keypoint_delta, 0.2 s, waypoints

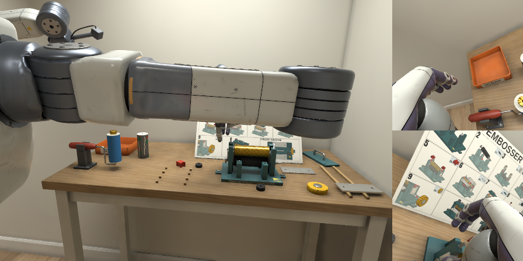R 92 198 759, 4 99 13, 40 -13 91, 47, tips 15 16 125, 24 77 126, 7 78 125, -10 40 66, -22 39 59. L -376 59 760, 0 100 0, 16 0 -99, 96, tips 15 12 123, 21 -106 124, 4 -106 125, -13 -107 122, -28 -104 102. Base. Camera 335, 0 24 97, 100 -1 0

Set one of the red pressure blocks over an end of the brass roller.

R451518520489498490510503490t500500500i500500500m500500500r500500500l500500499 L500500500 B500500500
